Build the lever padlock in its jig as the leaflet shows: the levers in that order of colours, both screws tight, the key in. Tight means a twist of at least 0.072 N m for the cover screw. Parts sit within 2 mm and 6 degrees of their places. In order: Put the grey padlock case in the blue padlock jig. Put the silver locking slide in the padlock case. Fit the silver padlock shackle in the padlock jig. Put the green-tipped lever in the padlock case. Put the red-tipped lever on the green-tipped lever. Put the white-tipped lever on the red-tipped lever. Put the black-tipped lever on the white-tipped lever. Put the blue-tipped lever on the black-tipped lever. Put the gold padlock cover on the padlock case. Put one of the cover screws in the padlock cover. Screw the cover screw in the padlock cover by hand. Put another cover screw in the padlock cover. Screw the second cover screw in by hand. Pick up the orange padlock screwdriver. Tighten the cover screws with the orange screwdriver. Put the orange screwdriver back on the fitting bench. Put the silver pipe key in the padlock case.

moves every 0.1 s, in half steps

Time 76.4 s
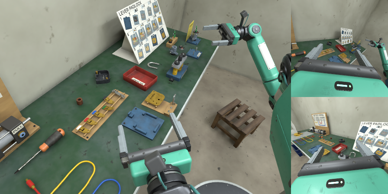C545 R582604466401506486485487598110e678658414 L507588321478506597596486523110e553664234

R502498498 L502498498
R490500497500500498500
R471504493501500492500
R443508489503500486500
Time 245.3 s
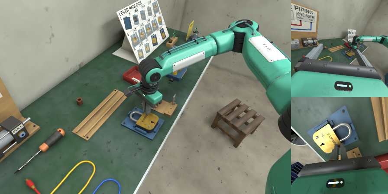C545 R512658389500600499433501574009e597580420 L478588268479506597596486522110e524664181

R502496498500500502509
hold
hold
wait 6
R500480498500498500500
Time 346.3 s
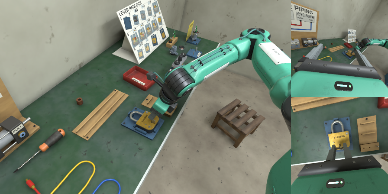C545 R517648377470594516547500588025e611587419 L478588268479506597596486522110e524663181

R500498500
hold
R500498498
hold
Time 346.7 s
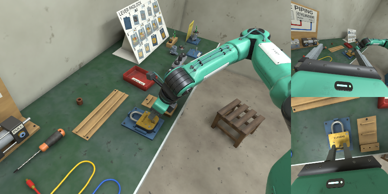C545 R517648377470594516548500588025e611587419 L478588268479506597596486522110e524663181

R502498496
hold
hold
R502498498
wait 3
R502500498
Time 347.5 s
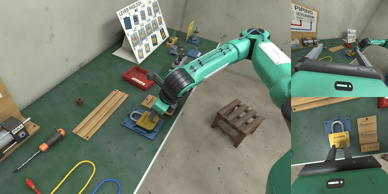C545 R517648377470594516548500588025e611587419 L478588268479506597596486522110e524663181

R502504498
R502506498
R502506498
R502506498
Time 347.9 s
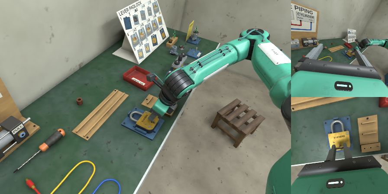C545 R517650376470594516548500588025e611588419 L478588268479506597596486522110e524663181

R502506498
R502508498
R502508498
R502506498
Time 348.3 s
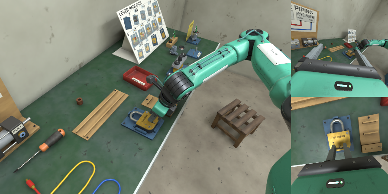C545 R517652376470594516548500588025e610588419 L478588268479506597596486522110e524663181

R502506500
R502506500
R502508498
hold
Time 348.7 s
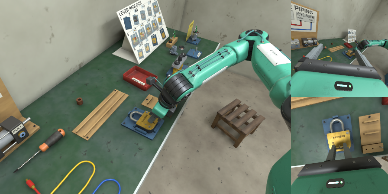C545 R517653377470594516548500588025e610589419 L478588268479506597596486522110e524663181

R502502498
R502498498
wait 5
R500498500500500500514
hold
